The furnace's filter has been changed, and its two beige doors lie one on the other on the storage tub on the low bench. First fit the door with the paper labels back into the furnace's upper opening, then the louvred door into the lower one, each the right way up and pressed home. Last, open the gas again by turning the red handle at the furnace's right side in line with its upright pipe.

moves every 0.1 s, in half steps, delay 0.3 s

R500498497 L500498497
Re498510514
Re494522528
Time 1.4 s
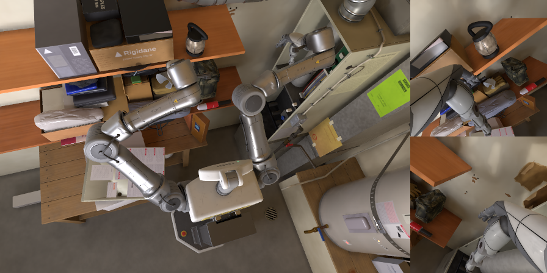C567 R607705442500600500473500596104t509490633i525612635m507613635r489613631e555684367 L490698392500600500527500404104t509510633i525388635m506387635r489387631e430684319

Re493530536
R513498487499504496500t501503501i500497501m500496500r500496500 L510512500499504498500
R532494473495510491500t501507501i500493501m500493500r500493500 L524530502494512495500
R553486454492516483500t502510500i500490500m500490500r500490500e505494496 L536550500490520490500
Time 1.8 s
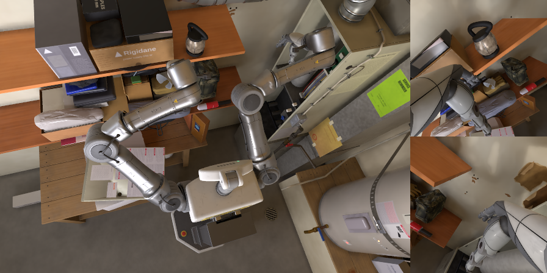C567 R607705442500600500473500596104t509490633i525612635m507613635r489613631e554686369 L490698392500600500527500404104t509510633i525388635m506387635r489387631e430684319

R569482439490520477500t502510500i500490499m500490500r500490500e504494495 L540568499487526487500
R572478426489524476500t501509500i500491499m500489500r500490500e502496496 L527584499488528481500
R569476419488526474500t501509500i500491500m500489500r500490500e498504504 L510594500490528477500
R559474416485528474500t502510500i500491500m500489500r500489500e494512512 L489600499492528476500
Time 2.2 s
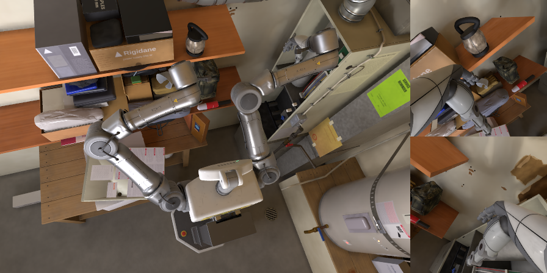C567 R614704437507600497479505598091t510498634i525604636m506605635r489606631e554688371 L494704393503600496519495402104t509510633i525388635m506387635r489387631e429686322

R551472412485528474500t502510500i500490500m500490500r500489500e493518521 L472604497494530472500
R544472410484530477500t502509500i500495500m500495500r500495500e494518518 L461604492494530472500
R537474408483530478500t501503500i500495500m500495500r500495500e493522521 L455604484494528472500
R532476407483530478500t500503500i500496500e490522520 L451600480495528474500
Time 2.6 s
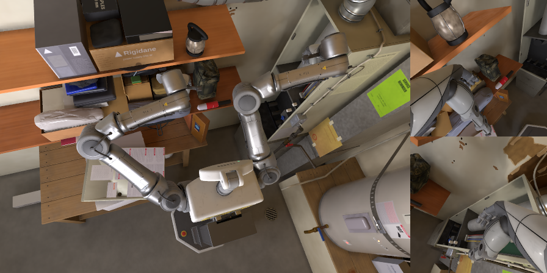C567 R631699418524596484503516599063t512511634i525590635m506590635r489590631e554688371 L497727393517597485494486401104t509510633i525388635m507387635r489387631e419697325

R524476408484530479500t500504500 L450596478496530475500
R516478409485532481500t501520497i499489499m500494499e490530526 L446592476497530477500
R507480411484534482500t500501500i500499500m500499500e493538536 L443590476499528476500
R496484417482534481500t499495500i500502500m500501500 L439588477502526473500
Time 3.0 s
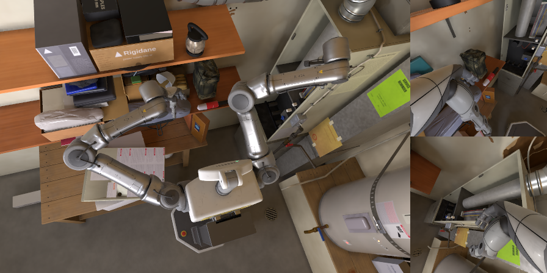C567 R638694401533589469524524594051t513517634i525584635m506584635r489584631e552691374 L489746390530592477473485405104t509510633i525388635m507387635r489387631e403714318

R489486420482532481500 L434588478506524472500
R480486422484532482500 L430586476509520473500
R471488424485534484500 L429584474513516475500e479546448
R465492429485534484500 L428582475514510476500e486536453
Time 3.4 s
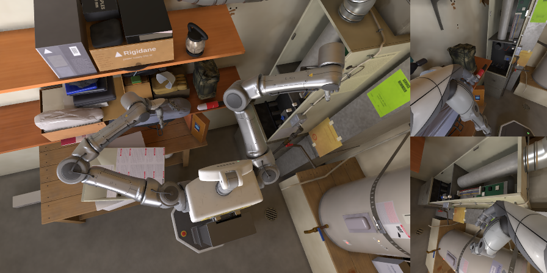C567 R638689380535579450552528581045t514521634i524582635m506582635r489583631e550697378 L476768385543585468449494414104t509510633i525388635m507387635r489387631e392730308

R458496434483534485500 L426580477515504481500
R452500441483534485500 L424578478515500483500
R445504446483534485500 L423576479513498487500
R442508454482532486500e493572543 L424570478510496490500
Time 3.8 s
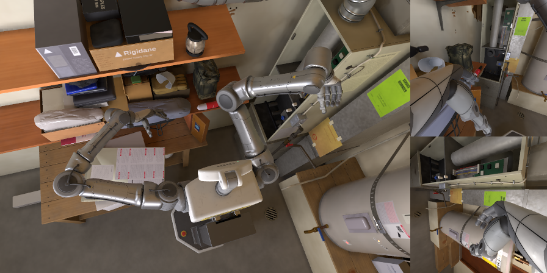C567 R631686364530570435572527563048t513519634i524582635m506583635r489583631e545704382 L460786380556578472442513420104t509510633i525388635m506387635r489387631e388740295

R443512463484530489500e517580561 L432562477509496493500
R444514467485530491500e533582568 L436558476506494495500e496540472
R437518471484532489500e547588570 L432560474505492496500e493558465
R427524471484534489500e558596571 L424566468505490496500e496562462
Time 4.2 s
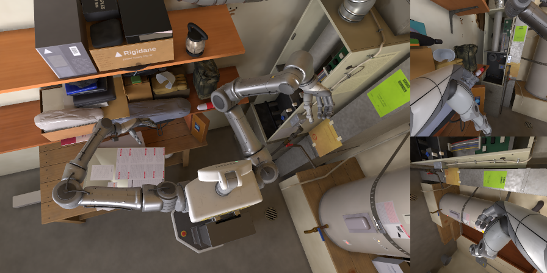C567 R618687352521559422588525542048t513519634i524582635m506583635r489583631e541716388 L443802376564574480446526420104t509510633i525388635m506387635r489387631e386746286

R419532477483536491500e570598567 L416568464505488496500e498558461
R415536485483538491500e561594552 L416568464503486498500e499552466
R415540492483538491500 L418568463503484500500e499550470
R415544495484538492500 L419566464501484502500e503544472
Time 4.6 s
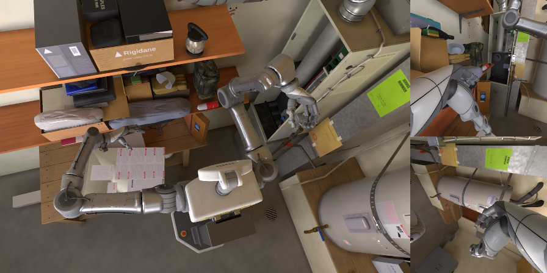C567 R602691346507549413596520518048t513519634i524582635m506583635r489583631e550733402 L428815371568573489452532418104t509510633i525388635m506387635r489387631e385755278

R414548496485538494500 L419564464501482504500e502550470
R415552498486538495500 L419562464499482506500e505558468
R416558502486538495500 L420562466498480507500e508566468
R417562504489538496500 L418560470497478510500e511572471
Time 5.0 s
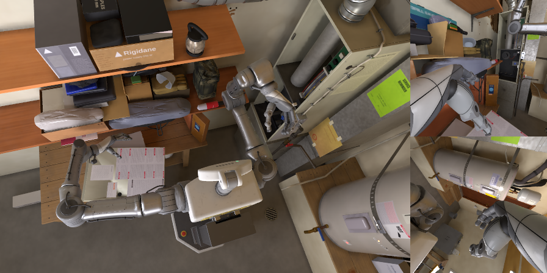C567 R582699344486538409599513490048t513519634i524582635m506583635r489583631e557752409 L409829364569572499462534414104t509510633i525388635m506387635r489387631e385764271

R418566505492538496500 L416562474497476512500e513576475
R419568507493538498500 L416560477495476514500e517580479
R422572507496538498500 L416560480497476515500e519572485
R424574506499536498500e550570499 L415560482495474516500e513554497
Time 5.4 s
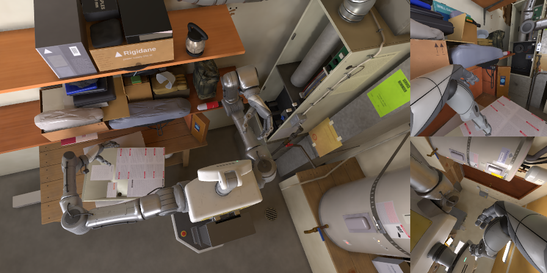C567 R562712345463531412593507464048t513519634i524582635m506583635r489583631e560771410 L390843357564576508475531409104t509510633i525388635m506387635r489387631e387777263

R427578507500536500500e562564502 L415558485494474518500e507534512
R431580508503534500500 L416556490492474519500e504524518
R433584509506532501500 L415556492493472521500e502524522
R435586508510532503500 L413556492493472521500e501522527
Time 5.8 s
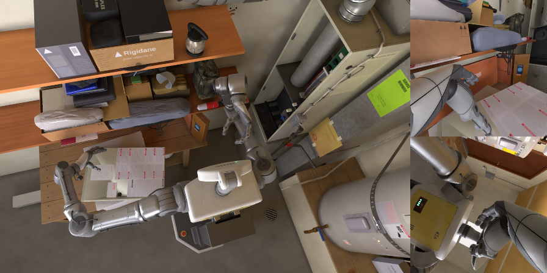C567 R543727346443530424581504441048t513519634i524582635m506583635r489583631e567787410 L370856353554583517489527404104t509510633i525388635m506387635r489387631e391791259

R440588504512532503500 L411554493492472522500
R444592503515530503500 L413550492490472523500
R449594507518526504500 L417546494488474524500
R454596506521524504500 L424540493490476523500
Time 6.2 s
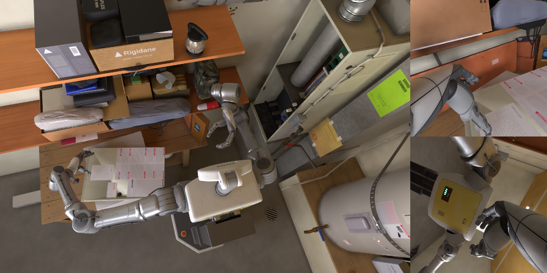C567 R528746349426532440565508424048t513519634i524582635m506583635r489583631e574800407 L351869351539590522506521402104t509510633i525388635m506387635r489387631e391795263

R456598506524522504500e523550474 L441530495493480521500
R458600505526520505500e522550473 L459518499495486516500
R461604502529518505500e526548472 L481508502
R467606503532516505500e529546472
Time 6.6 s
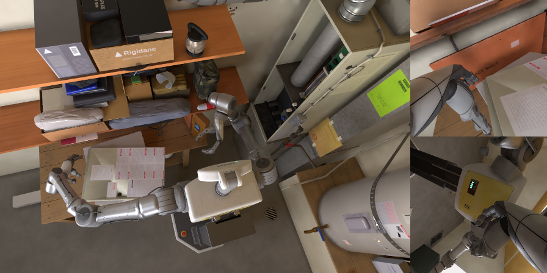C567 R516766351416536459550520415048t513519634i524582635m506583635r489583631e581811403 L332879348521596520521516404104t509510633i525388635m506387635r489387631e391800270

R472606504533512507500
R474606502536508507500
R474608500536504507500
R476610498536502507500
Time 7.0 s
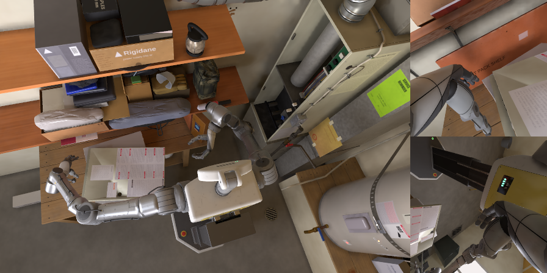C567 R507789353410539478538540416048t513519634i524582635m506583635r489583631e586822397 L328882348515597520524516404104t509510633i525388635m506387635r489387631e391801272

R476610496537498509500
R475608491539492511500e531542458
R473606488535488513500
R469606486534488514500
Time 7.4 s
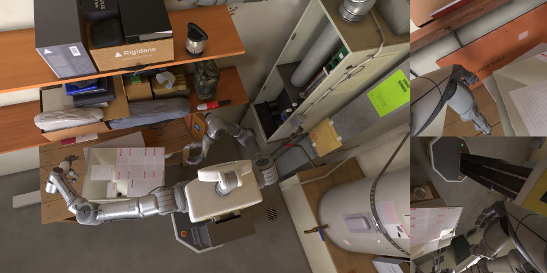C567 R500812353408537490533562429048t513519634i524582635m506583635r489583631e594831390 L328881348515597519524516404104t509510633i525388635m506387635r489387631e391801272

R463604485532486518500
R462604484530484519500
R462606481529484521500
R463606478527484522500
